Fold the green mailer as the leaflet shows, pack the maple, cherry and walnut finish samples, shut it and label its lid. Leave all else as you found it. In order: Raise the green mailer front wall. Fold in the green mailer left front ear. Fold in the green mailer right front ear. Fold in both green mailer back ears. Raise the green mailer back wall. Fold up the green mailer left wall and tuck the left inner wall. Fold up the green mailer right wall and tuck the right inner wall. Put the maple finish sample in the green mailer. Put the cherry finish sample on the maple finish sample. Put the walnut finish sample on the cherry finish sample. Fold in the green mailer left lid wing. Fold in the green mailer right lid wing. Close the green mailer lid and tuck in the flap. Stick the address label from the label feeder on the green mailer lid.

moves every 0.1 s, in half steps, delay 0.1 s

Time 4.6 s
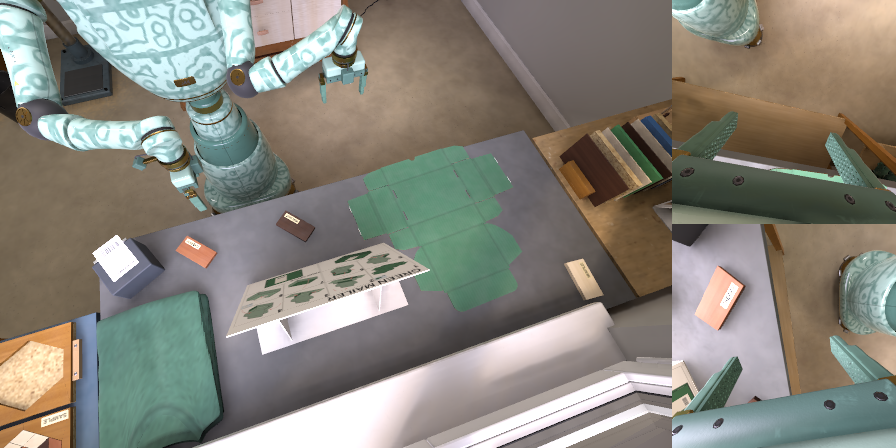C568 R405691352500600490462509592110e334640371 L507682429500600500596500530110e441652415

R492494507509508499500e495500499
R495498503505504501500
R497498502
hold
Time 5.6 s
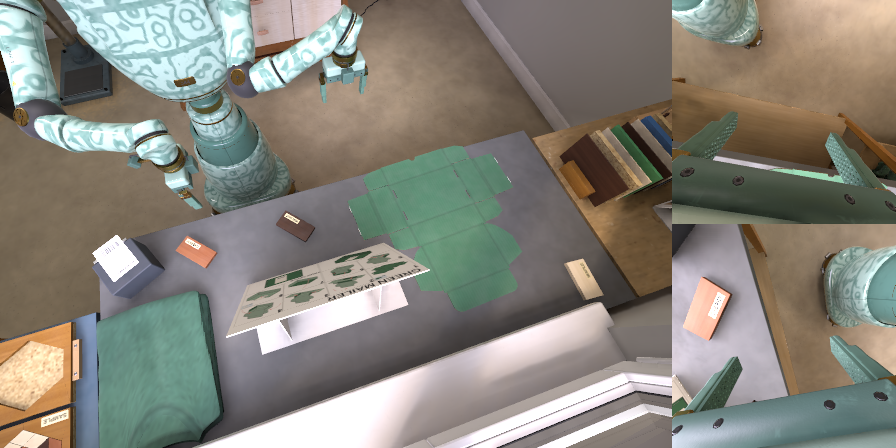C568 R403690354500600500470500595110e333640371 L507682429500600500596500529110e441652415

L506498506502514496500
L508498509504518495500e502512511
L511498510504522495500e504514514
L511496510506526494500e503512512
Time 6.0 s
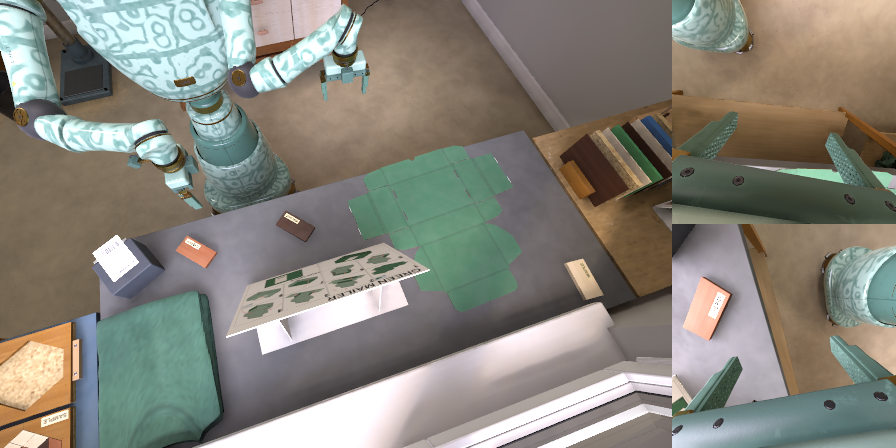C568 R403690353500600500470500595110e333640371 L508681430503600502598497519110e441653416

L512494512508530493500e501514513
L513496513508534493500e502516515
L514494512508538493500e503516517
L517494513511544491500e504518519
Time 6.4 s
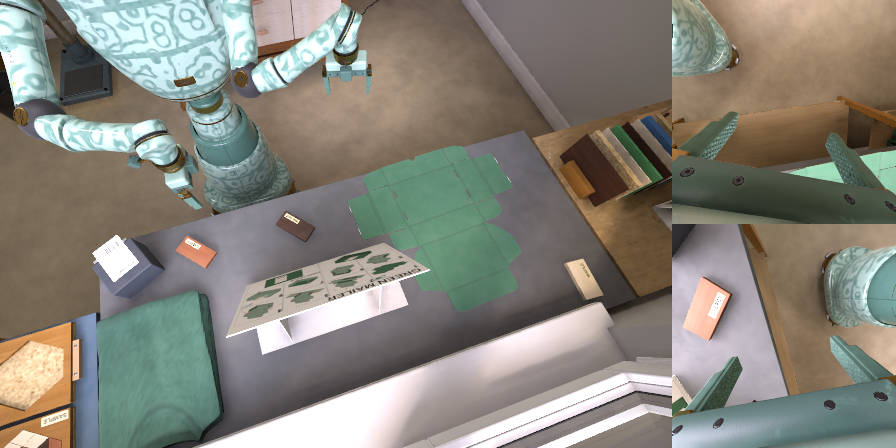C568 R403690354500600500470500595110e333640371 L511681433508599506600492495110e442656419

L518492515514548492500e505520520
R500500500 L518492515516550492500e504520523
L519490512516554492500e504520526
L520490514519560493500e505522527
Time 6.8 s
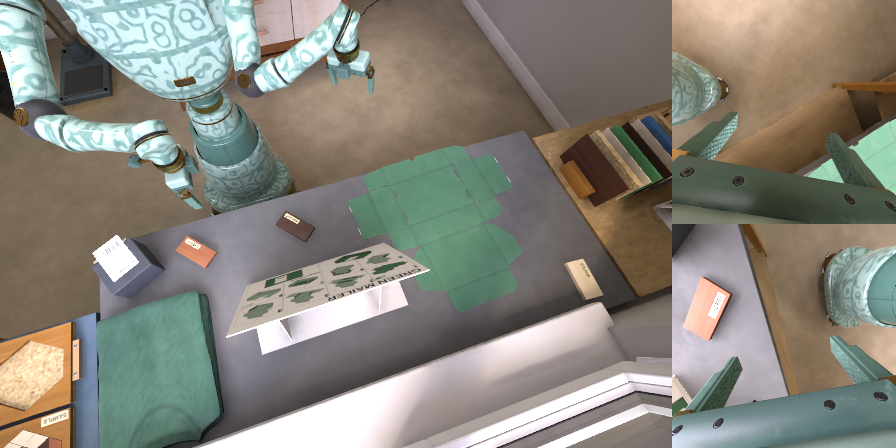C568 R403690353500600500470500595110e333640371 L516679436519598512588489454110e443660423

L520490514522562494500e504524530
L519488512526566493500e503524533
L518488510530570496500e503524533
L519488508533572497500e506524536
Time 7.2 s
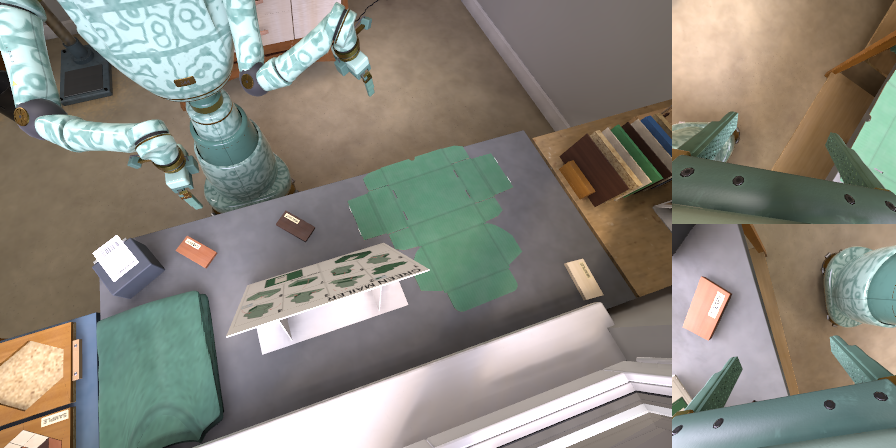C568 R403690354500600500470500595110e333640371 L519677438529594517560496420110e443665430

L518488506536574497500e505524539
L516488504539578500500e504522542
L514488501542582500500e503522545
L512490497546584503500e503522547
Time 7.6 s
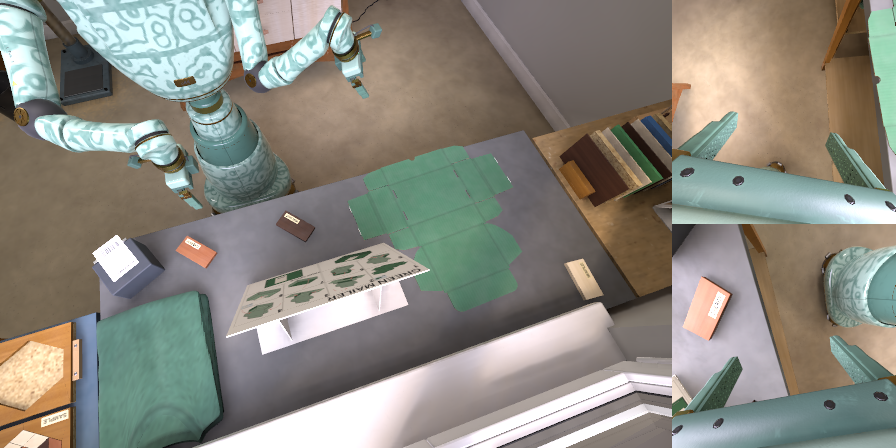C568 R403690353500600500470500595110e333640371 L524674440543587523498526403110e444670438

L510492497550584502500e504522549
L507494491554586505500e502520550
L503494489559588504500e503518552
L499498487562590507500e501516556
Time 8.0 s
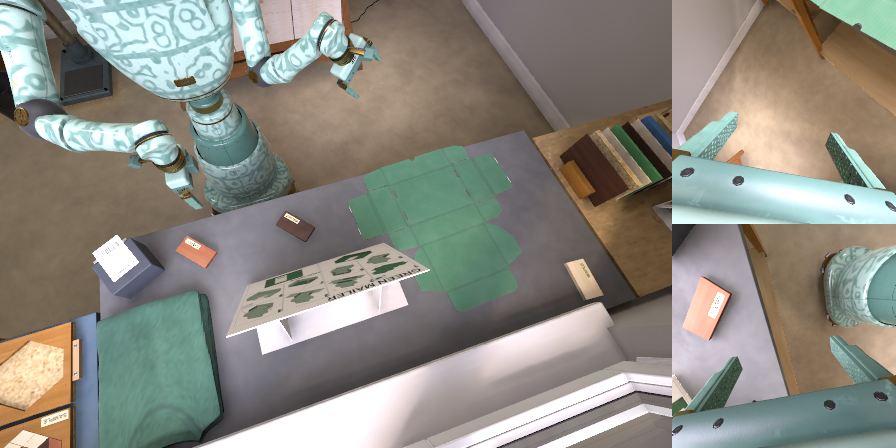C568 R403690354500600500470500595110e333640371 L526673438555580524448555434110e445675448

L495502484565590507500e502514557
L492504479570592507500e504514561
L485506467576600503500e504512565
L473506432579612495500e507508573
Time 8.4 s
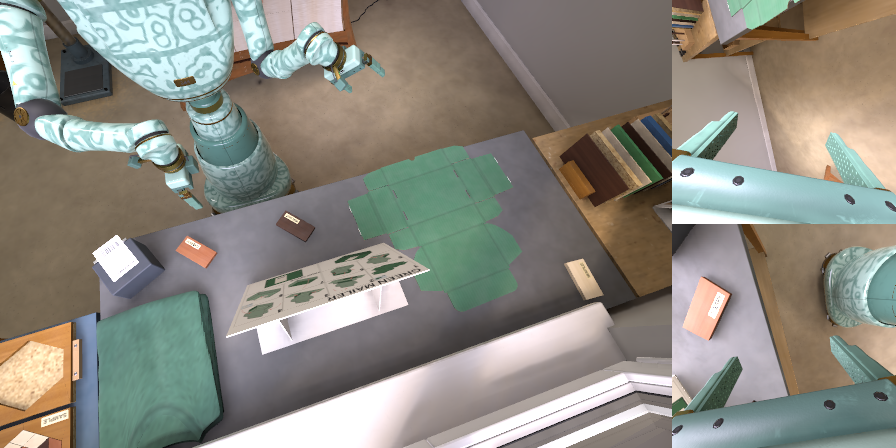C568 R403690354500600500470500595110e333640371 L525673434566572520425565515110e445678461

L455502390560610480500e512504570
L429498356526594473500e517500560
L396504343499584475500e521496550
L359518351486582485500e521496550
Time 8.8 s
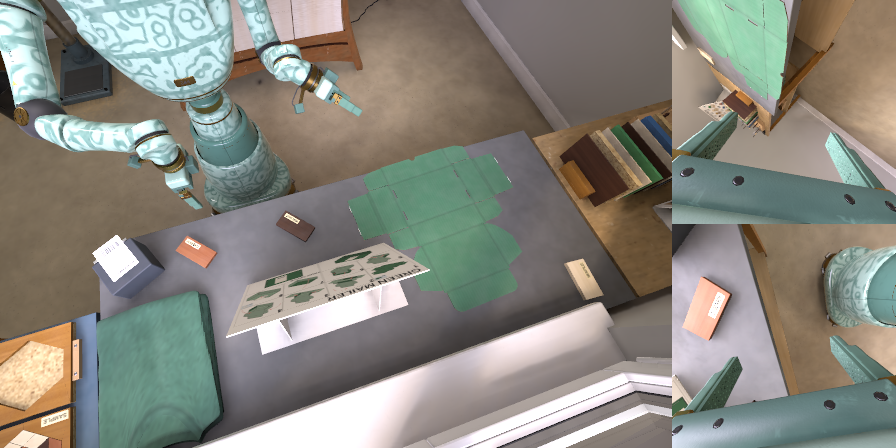C568 R403690353500600500470500595110e333640371 L512674407581556484484548586110e447679475

L320534372482584497500e522494552
L286548400482586509500e523490554
L260550432480588517500e525488550
L265518450471584513500e533488536
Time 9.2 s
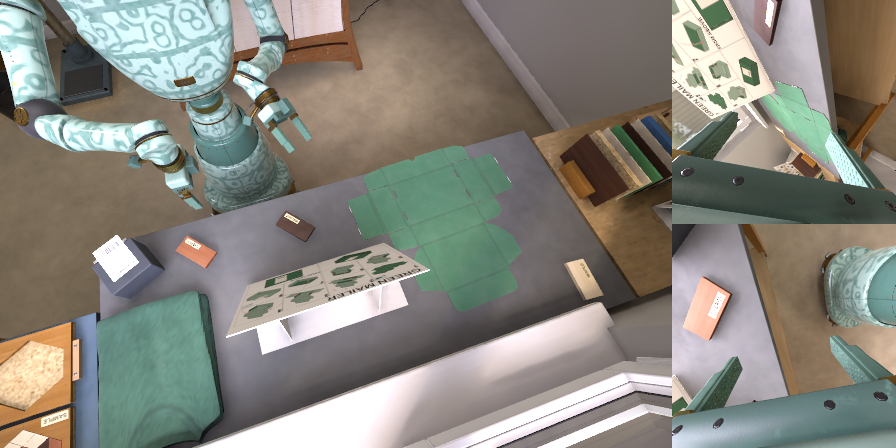C568 R403690353500600500470500595110e333640371 L470683382554550432537558573110e451678486

L309454450454574497500e543490505
L356394442438564479500e549494473
L376362446428562466500e551494453
L372360470427564460500e551492446
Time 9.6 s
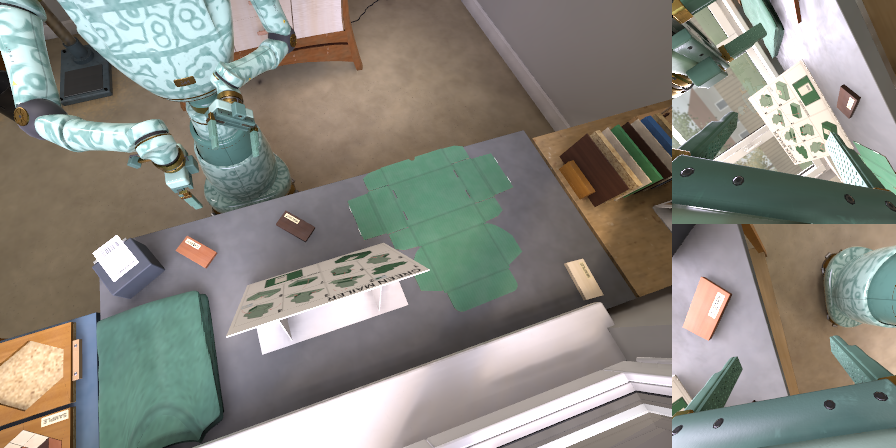C568 R403690354500600500470500595110e333640371 L430669370512516402570568519110e457676487

L358380501432568457500e550488444
L350412530439572453500e547484446
L353450551451574453500e543482448
L366486564465574458500e539482448
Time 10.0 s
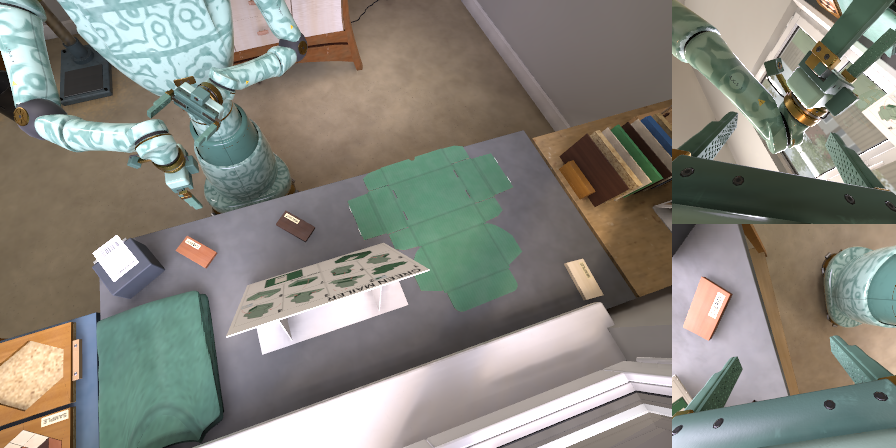C568 R403690354500600500470500595110e333640371 L399647372459475412581534452110e467674476

L385512569481574465500e534482447
L409530566499572471500e527482449
L431536565515566475500e521482450
L448544561525560471500e518480449
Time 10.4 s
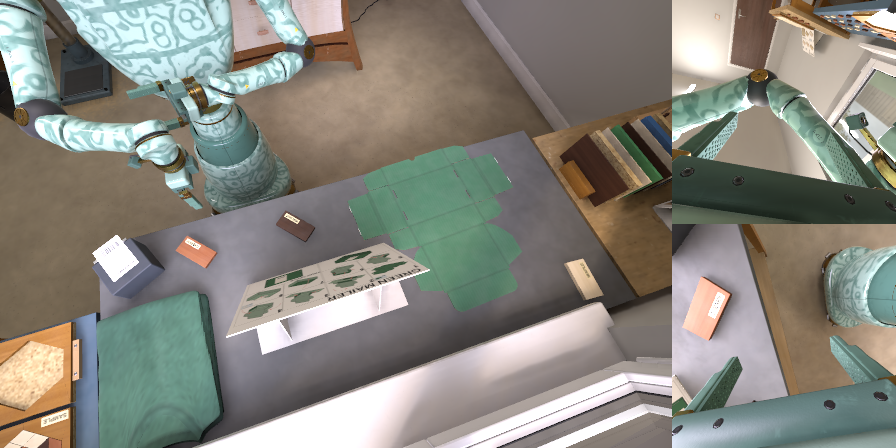C568 R403690354500600500470500595110e333640371 L377650385419481445554512417110e474671465

L463550562528556469500e514480450
L475552567528550465500e511480452
L483554569527546460500e509482453
L495556569524542455500e504482453
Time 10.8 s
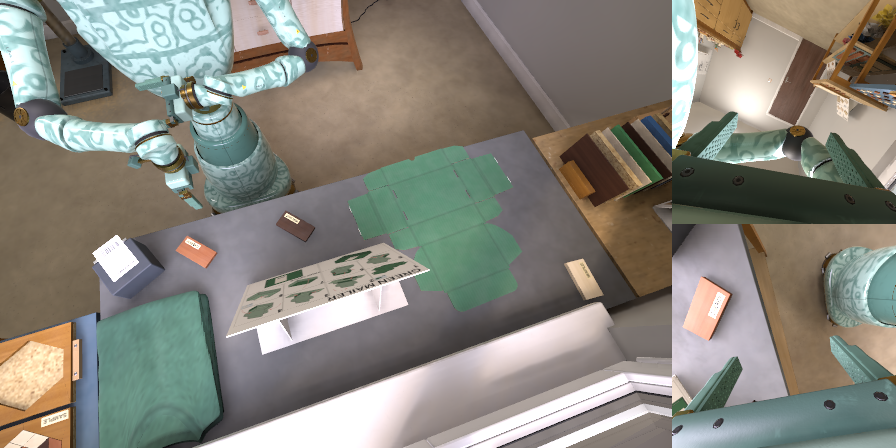C568 R403690353500600500470500595110e333640371 L367663402402513487516523404110e477667456

L508558563522536452500e502482457
L520558556518528449500e502480457
L531556547513524448500e501480460
L539554535509518448500e500480461
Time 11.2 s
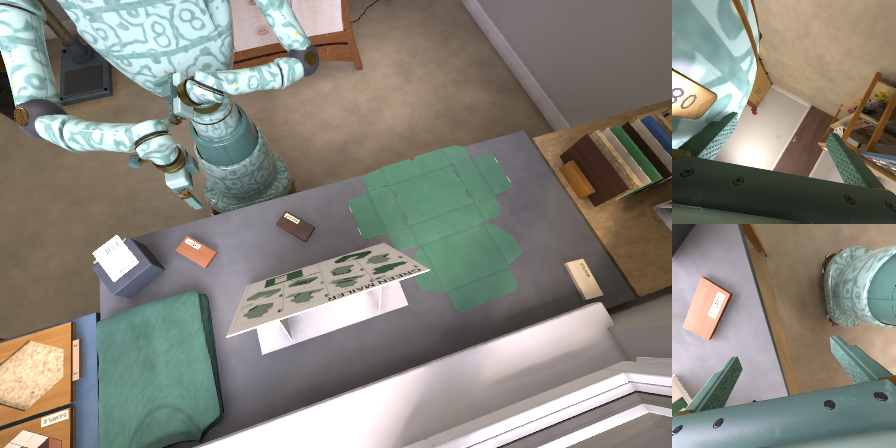C568 R403690353500600500470500595110e333640371 L369675415410543513503535406110e478663447

L546552522506512448500e499480463
L553546510501508448500e497482464
L555538502498506450500e498482466
L556534492494502452500e497480467
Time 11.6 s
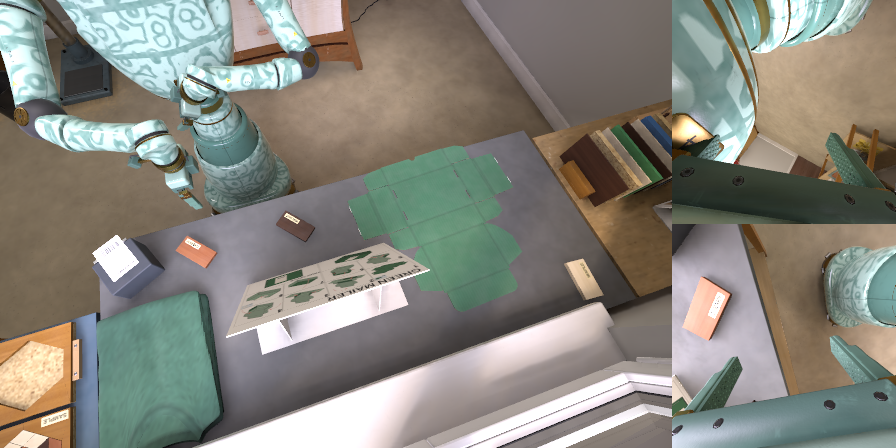C568 R403690354500600500470500595110e333640371 L380688421438575524508537407110e478660441

L556528485492500456500e498480469
L554522481491498459500e498482473
L552516478489496462500e497484476
L547510474487494466500e498484478
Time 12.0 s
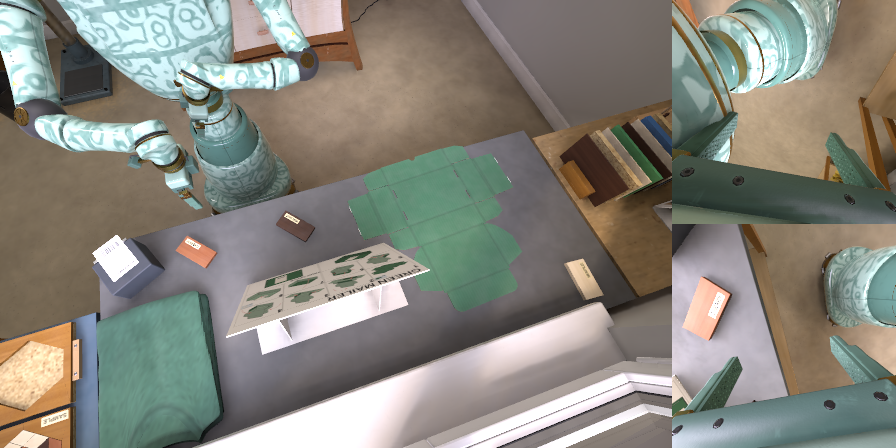C568 R403690353500600500470500595110e333640371 L393694419465591521518528406110e478656436

L543506474486494469500e498486478
L540502474486496473500e498486480
L534500475487496478500e500488484
L529500478488496479500e498490485
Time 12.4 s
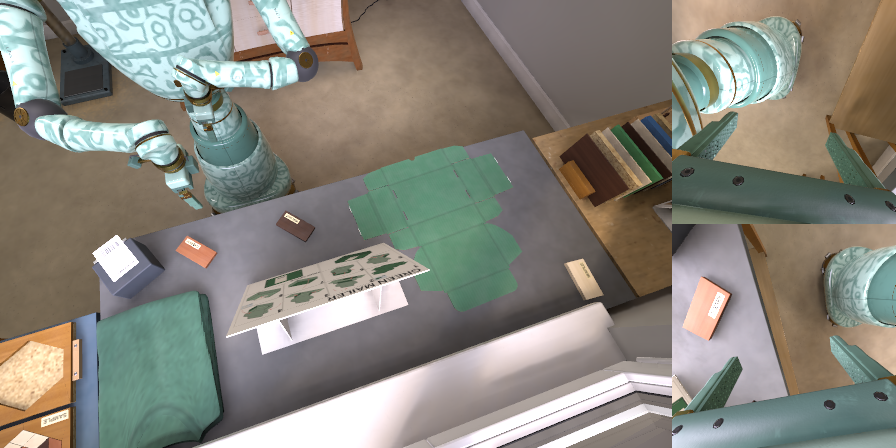C568 R403690353500600500470500595110e333640371 L402696414485598510526514404110e478653432

L525498480490496483500e497490488
L520496483492496486500e499492491
L516498488492498491500e499494494
L511498491493498492500e500496496
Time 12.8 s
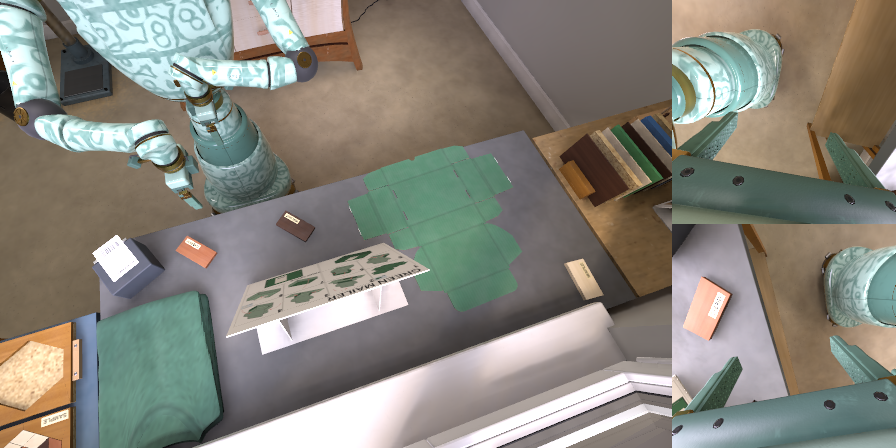C568 R403690353500600500470500595110e333640371 L407695410496600503529504405110e478652429

L509498495
L503498498498500497500
L500498500499500498500
hold
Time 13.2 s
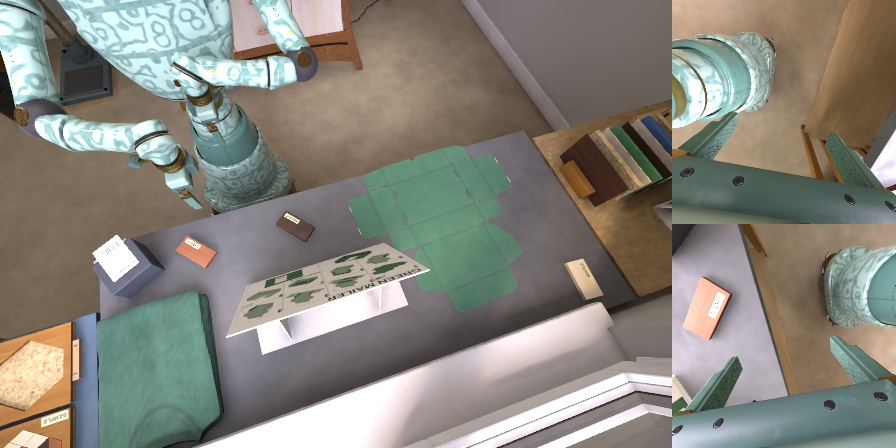C568 R403690353500600500470500595110e333640371 L409695409500600500530500405110e478651429

hold
B501501500
B502506500
B504512501
B507518501
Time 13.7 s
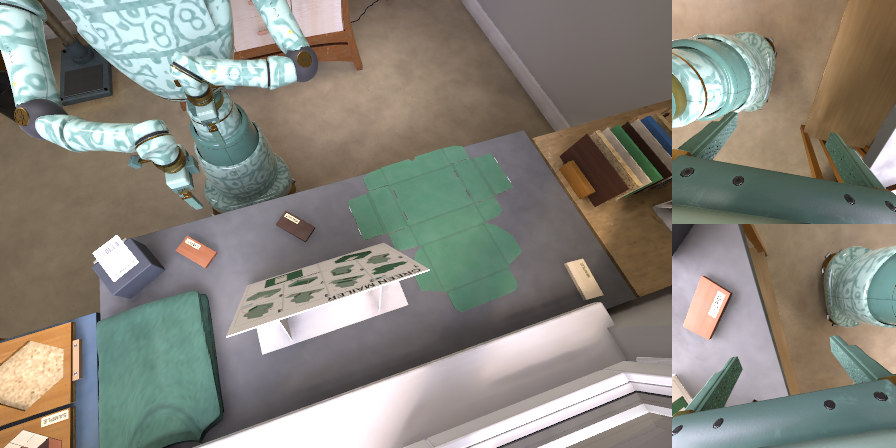C568 R403690353500600500470500595110e334640371 L409695409500600500530500405110e479651428

B509525501
B512531502
B514536502
B515541502
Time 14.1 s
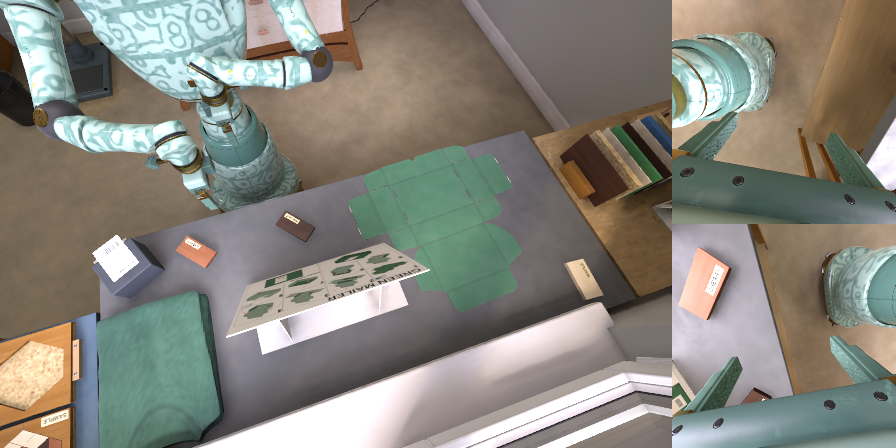C568 R416690353500600500469500595110e346640370 L421695408500600500531500405110e491651428

B517546503
B519551503
B521555503
B522558503
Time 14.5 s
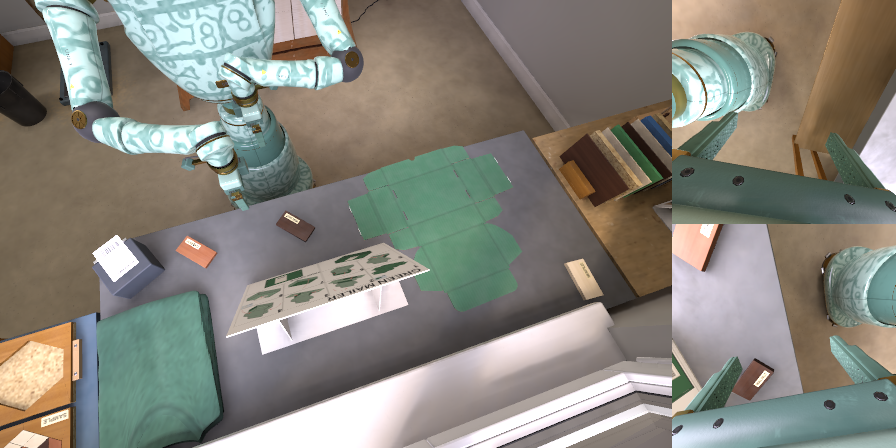C568 R438690352500600500469500595110e368640369 L443695408500600500531500405110e513651428

B523561503
B524563503
B524565504
B525566504
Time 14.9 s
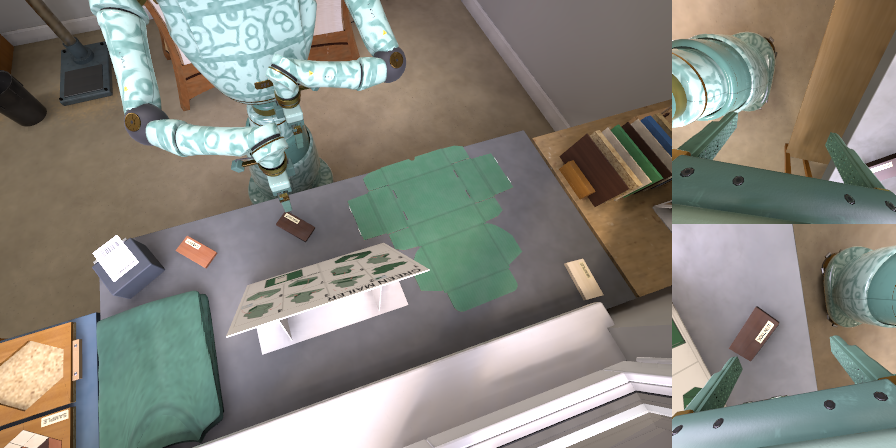C568 R468690351500600500468500595110e398640367 L473695407500600500532500405110e542651428

B525566503
L500500500 B525566504
B525566504
B524564503
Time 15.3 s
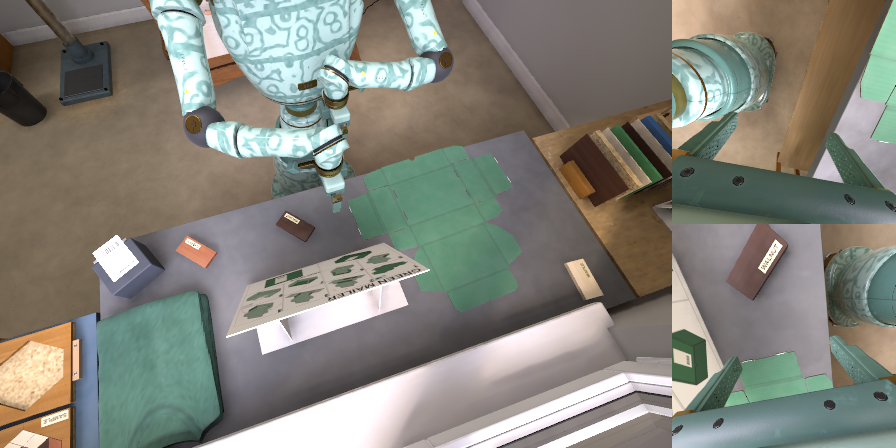C568 R501690351500600500467500594110e431640366 L505695406500600500534500406110e574651428

B523562503
B522559503
B521556503
B520552503
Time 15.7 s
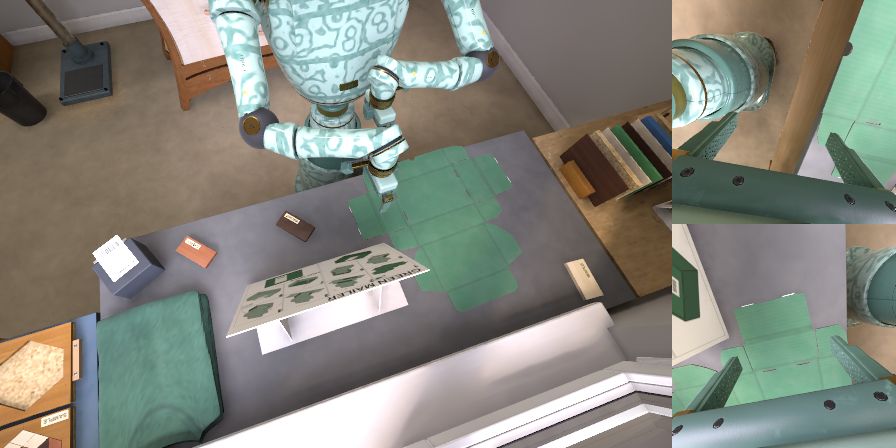C568 R532690350500600500466500594110e461640365 L536695406500600500534500406110e604651429

B518548503
B516544503
B514538502
B513533502
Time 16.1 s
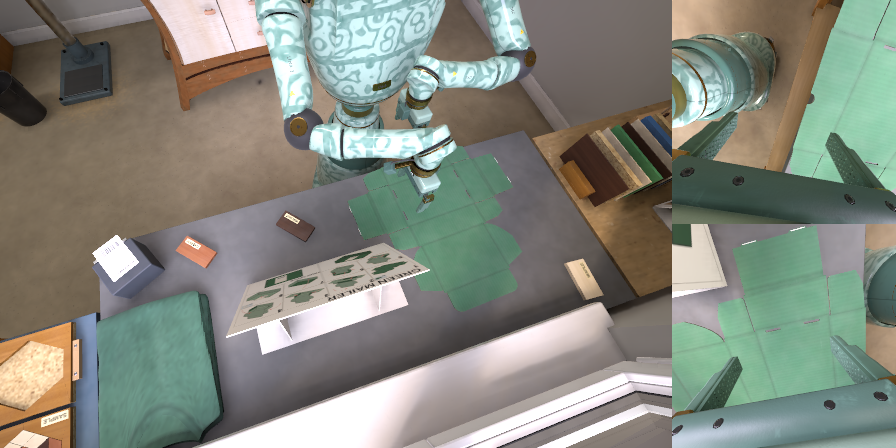C568 R556690351500600500465500594110e486640365 L560695406500600500535500406110e627651429

B511527502
B508521501
B505515500
B503508500
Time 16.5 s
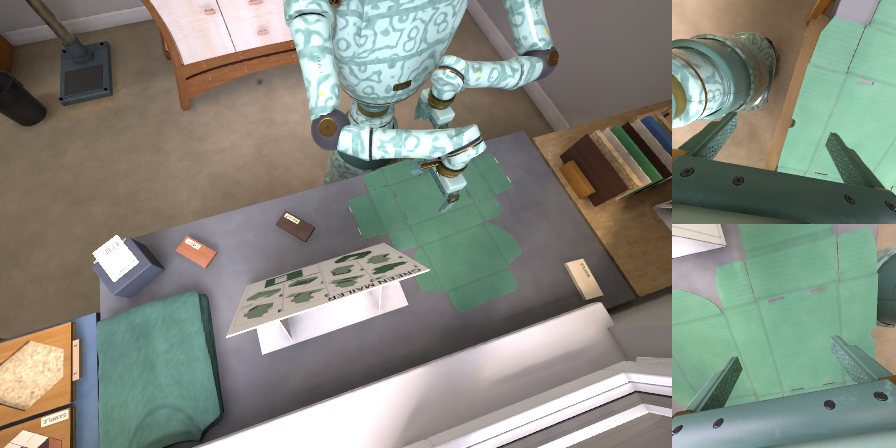C568 R570690350499600500464500593110e499640364 L573695406500600500536500407110e641651430

hold
hold
hold
hold
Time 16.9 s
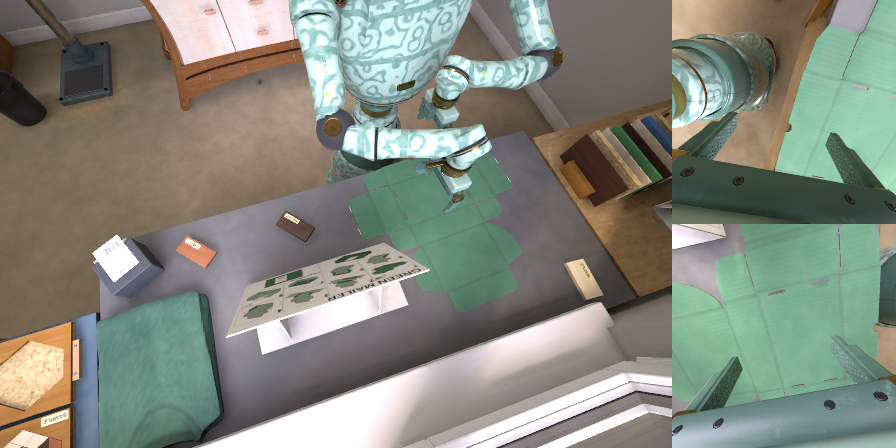C568 R572690351500600500464500593110e502640364 L575695406500600500536500407110e643651430

hold
E486504
E459513
E425525
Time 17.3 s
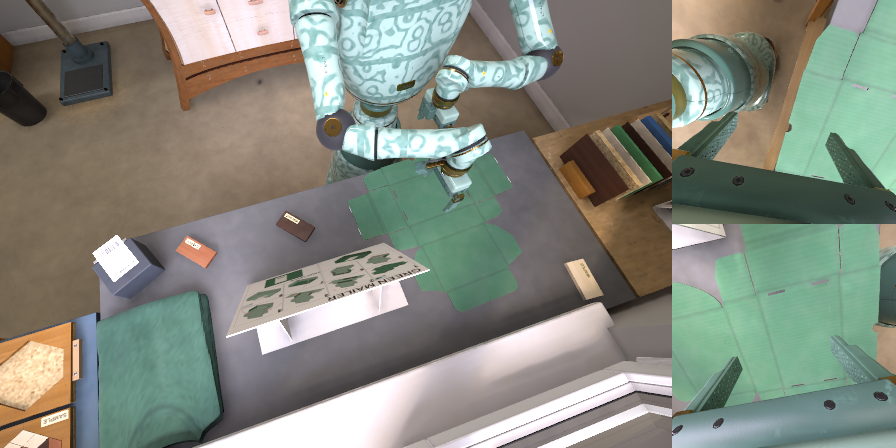C568 R572690351500600500464500593110e502640364 L575695406500600500536500407110e643651430

E397534
E383538
E387537
E408530
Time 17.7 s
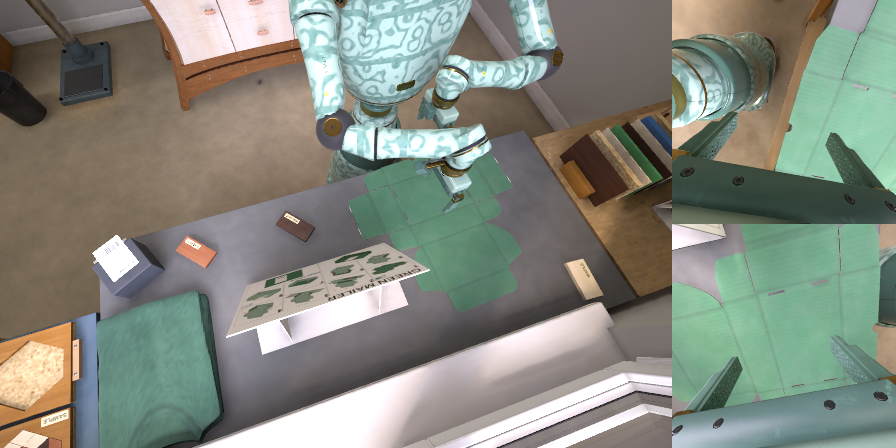C568 R572690351500600500464500593110e501640364 L575695406500600500536500407110e643651430

E442519
hold
hold
hold
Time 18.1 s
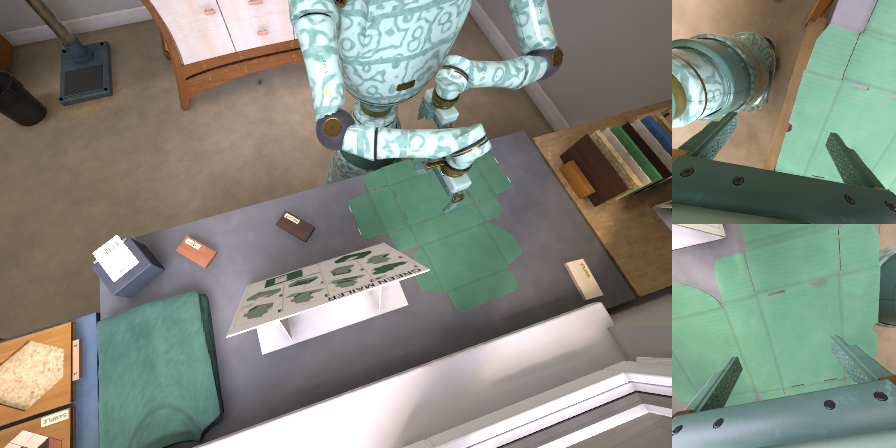C568 R572690351500600500464500593110e501640364 L575695406500600500536500407110e643651430

hold
hold
hold
R510522502506500483486 L496518499500500500460
R523546502513500464500 L492538497500500500460
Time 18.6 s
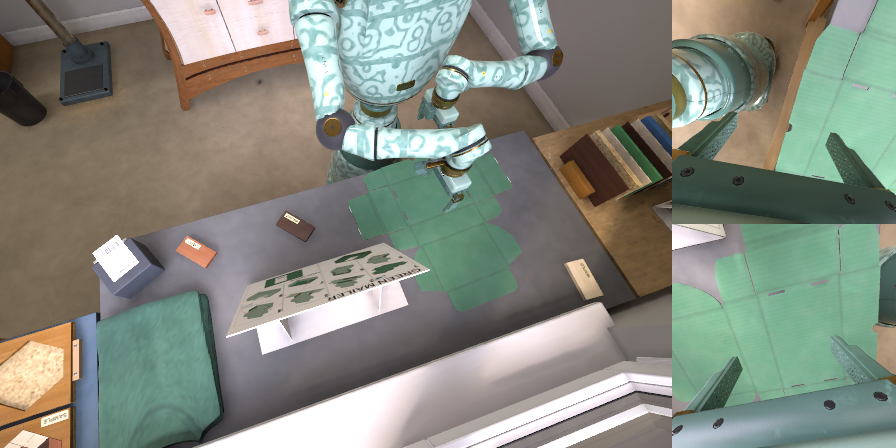C568 R573691351502600501464500593110e501640364 L575696406500600500536500407110e643651430

R530562500517500453500 L489558496500502500460
R534568500518502445500 L487570495500502500460
R534570500519502443500 L489566496498500499460
R530566498516502444500 L491554497498500499470
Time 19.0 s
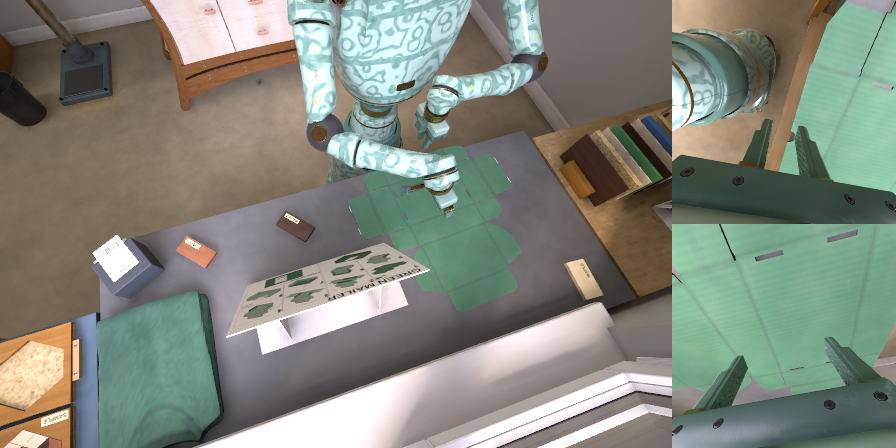C568 R580705351537592515465499594096e495653372 L573709405500600501535501406019e639658435

R522554498512502457500 L492538497
R511540498508502473500 L496524499e492514516
R506528500503502486500 L500518500
R504524501 L499516502499500502500
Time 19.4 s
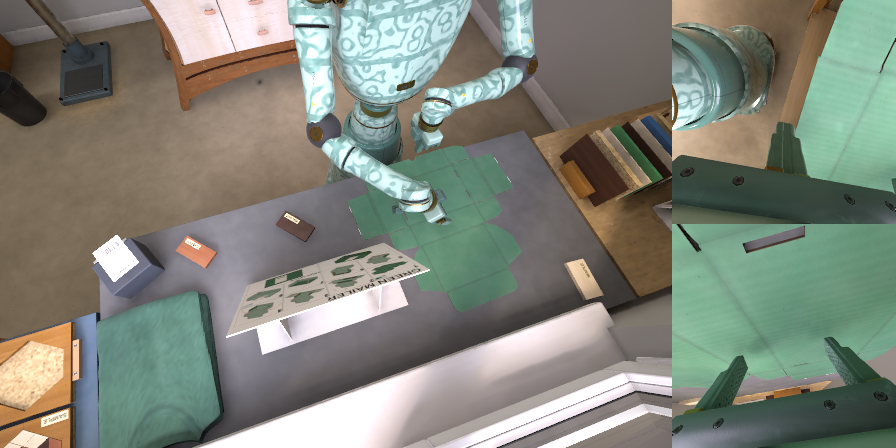C568 R584715351559578523465499594096e494661380 L571717404501600500535500406000e635662438

R502518501 L499516502
R500514500 L500514500
L501508498
hold
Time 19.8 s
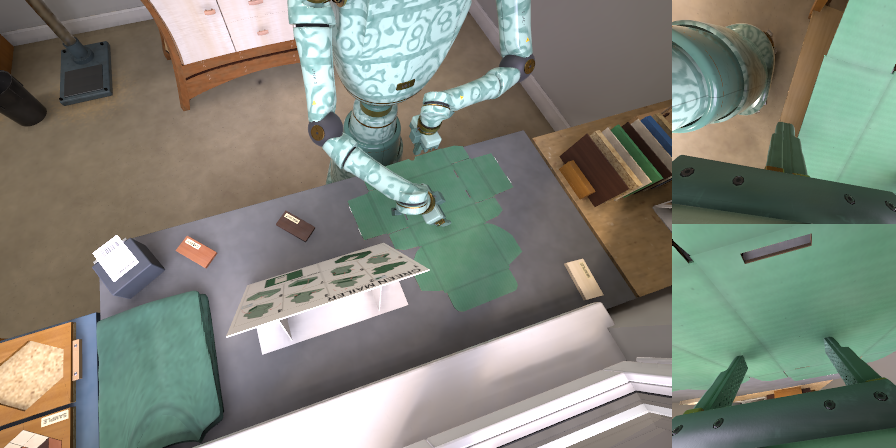C568 R584717351561576523465500594096e495661381 L571720405500600500535500406000e635663440

hold
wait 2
L503500499
L503500497
hold
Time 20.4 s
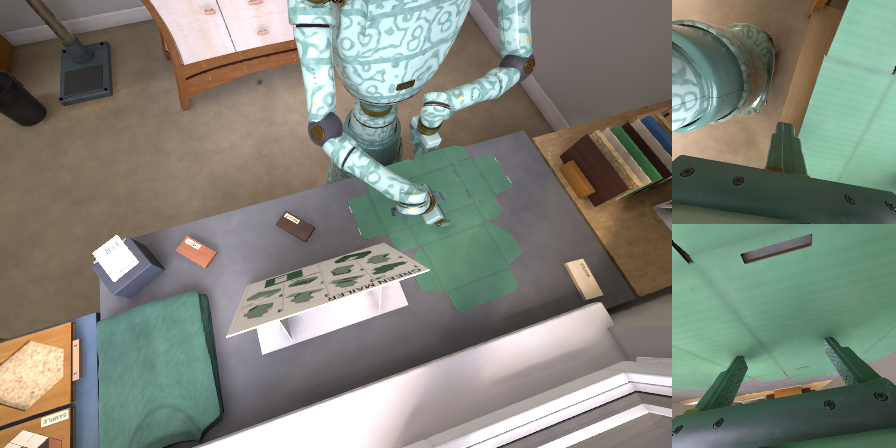C568 R584717351561576523465500594096e495661381 L571720404500600500535500406000e635663440

hold
hold
L502500494
L503500491
L504498489
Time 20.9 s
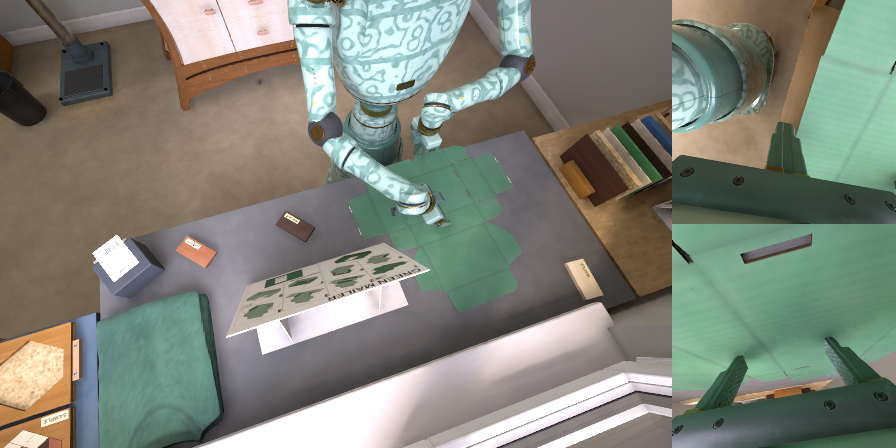C568 R584717351561576523465500594096e495661381 L572721404500600500535500406000e635663440

L504498489
L503500492
hold
R499514502
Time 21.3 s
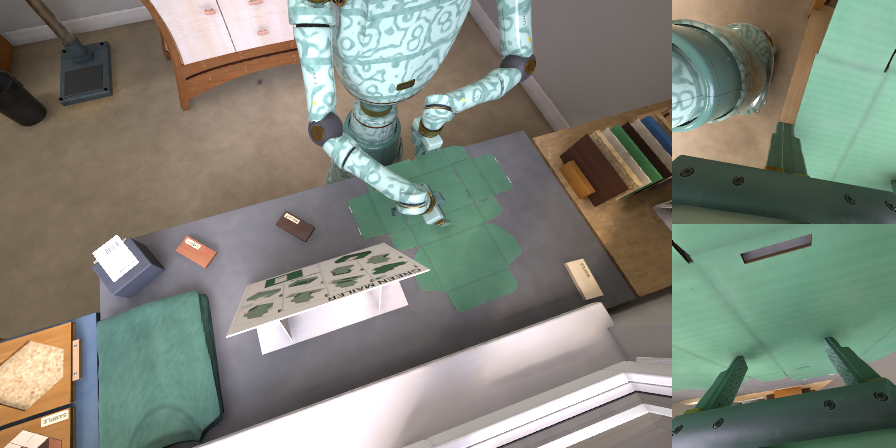C568 R584717351561576523465500594096e495661381 L572720402500600500535501406000e635663439

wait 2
L503488492
L503476491
L505468487
L506466485
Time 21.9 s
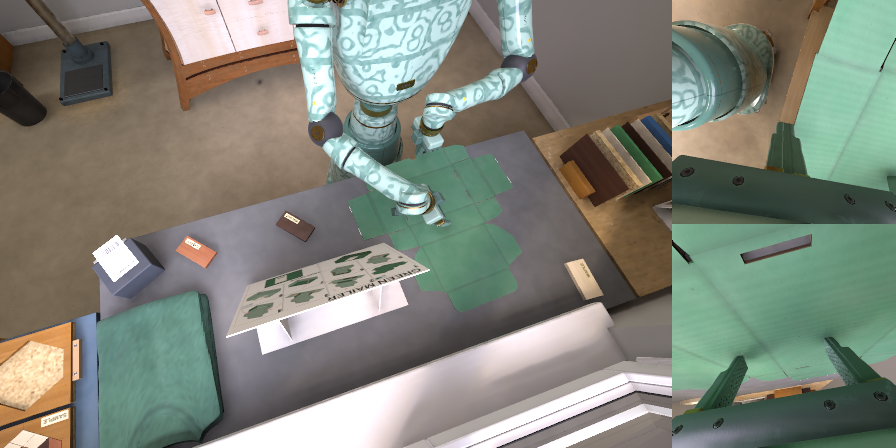C568 R584717351561576523465500594096e495661381 L572718402500600501535501406000e635662438

L507466481
L509464476
L512466468
L513470460
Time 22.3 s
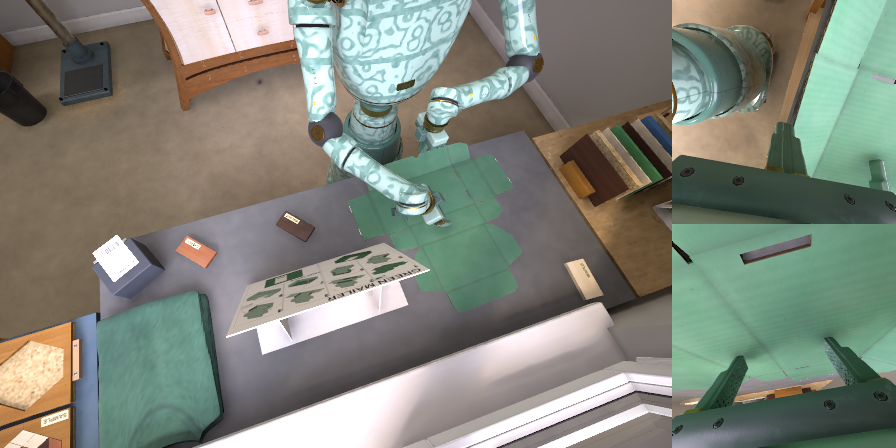C568 R584717350561576522466500594096e495661381 L573711400500600501535501406000e637658434

L517478453
L519486447
L521496444
L520504446
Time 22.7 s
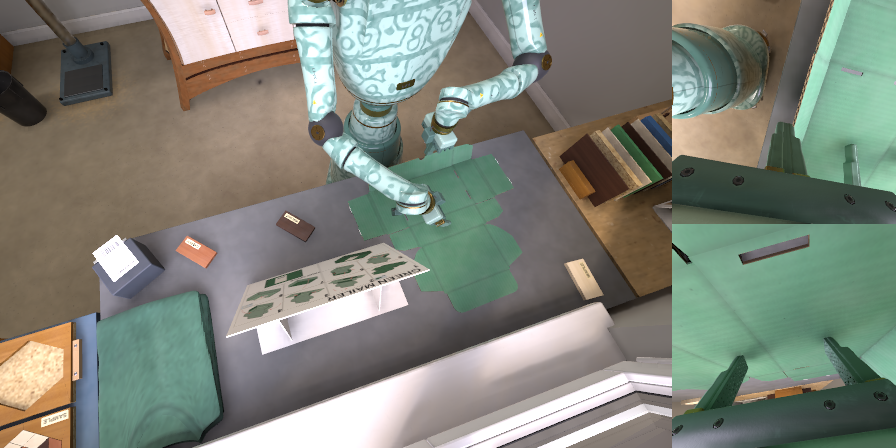C568 R584717350561576522466500594095e495661381 L576704392499600501534501406000e638654429

L521506448e490500492
L521514450
L519524454
L516528461
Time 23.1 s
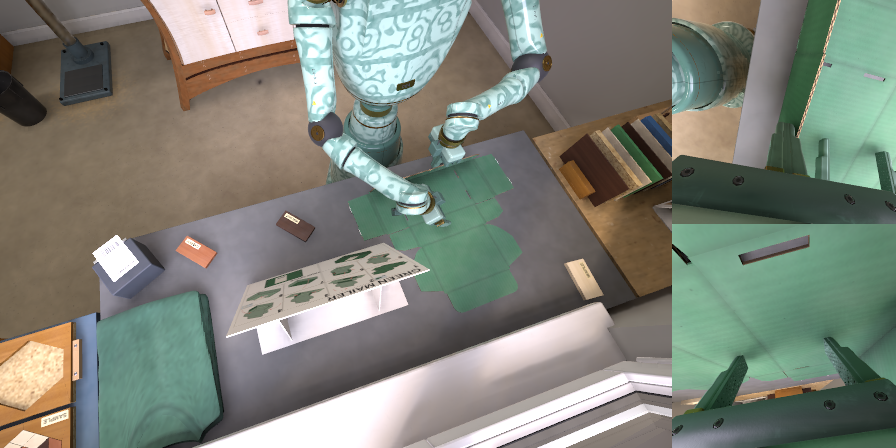C568 R584717350561576522466500594095e495661381 L580706381499600501535501406000e636653427

L510520478
hold
hold
hold
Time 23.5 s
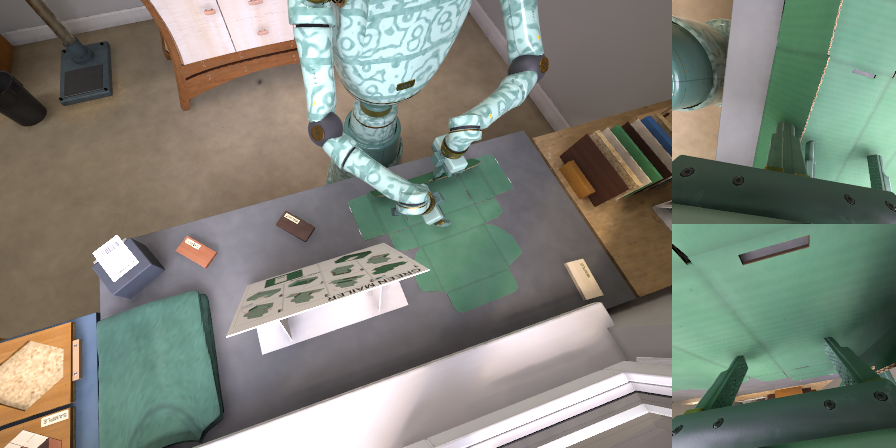C568 R584717350561576522466500594095e495661381 L582709376499600500535501406000e634654426

hold
hold
L500486513
L493468531
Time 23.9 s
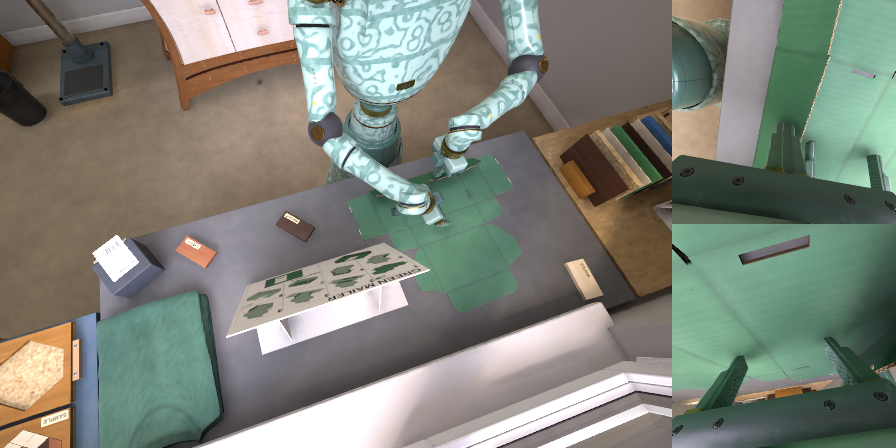C568 R584717350561576522466500594095e495661381 L582709376499600500535500406000e634654426

L482464555
L473470573
L470486587
L472504594502500501540e507518526
